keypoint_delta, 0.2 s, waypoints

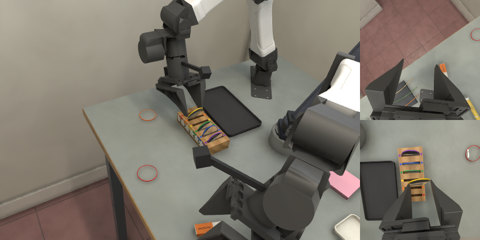R 70 539 652, 19 92 -35, -79 -7 -61, 49. L 65 464 267, -52 85 -10, 23 25 94, 75. Camera 621, 4 66 75, 100 -6 0

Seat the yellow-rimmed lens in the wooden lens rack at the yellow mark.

R506515517515483473518488484 L500501500500499501500500501
